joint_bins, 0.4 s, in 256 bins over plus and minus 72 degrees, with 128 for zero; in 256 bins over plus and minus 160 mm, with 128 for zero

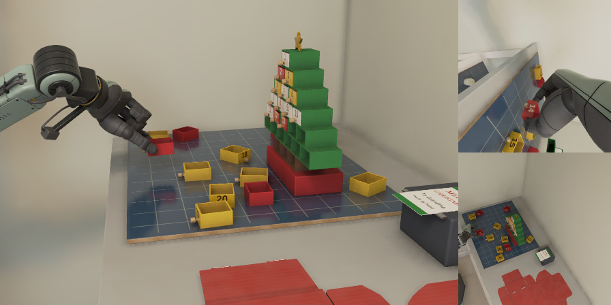R joints 18 -8 126 49 -87 -113, 513 33 74, 72 0 -70, -1 100 0, 23, tips 19 26 148, 20 84 150, 8 53 81, -13 49 72. Torso joints 636. Base. Camera 461 -938 363, 22 93 -31, 97 -23 -1

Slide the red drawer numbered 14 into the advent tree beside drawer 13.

137 144 115 131 130 124 18 128 128 128 128 128 128 128 128 126 128 129 125 128 128 128 128
